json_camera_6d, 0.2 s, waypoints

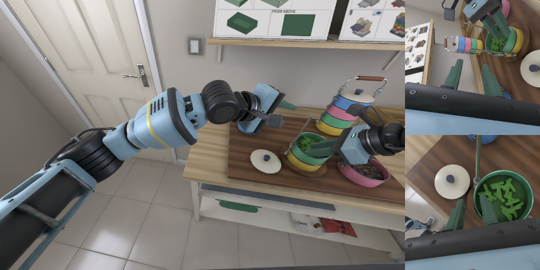R 357 47 435, -34 24 91, 75 -52 41, 29. L 226 -57 371, 91 5 40, -30 76 58, 36. Base. Head -1 43. Camera 466, 0 -73 -68
{"right": {"position": [0.357, 0.047, 0.435], "rotation": [-0.573, -0.819, 0.004, 0.747, -0.520, 0.414], "gripper": 0.029}, "left": {"position": [0.226, -0.057, 0.371], "rotation": [0.272, 0.651, -0.709, -0.300, 0.757, 0.580], "gripper": 0.036}, "base": [0.000, 0.000, 0.000], "head": [-0.026, 0.750]}

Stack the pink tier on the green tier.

{"right": {"position": [0.359, 0.058, 0.447], "rotation": [-0.573, -0.819, -0.003, 0.747, -0.524, 0.410], "gripper": 0.029}, "left": {"position": [0.226, -0.057, 0.371], "rotation": [0.272, 0.651, -0.709, -0.300, 0.757, 0.580], "gripper": 0.036}, "base": [0.000, 0.000, 0.000], "head": [-0.026, 0.750]}
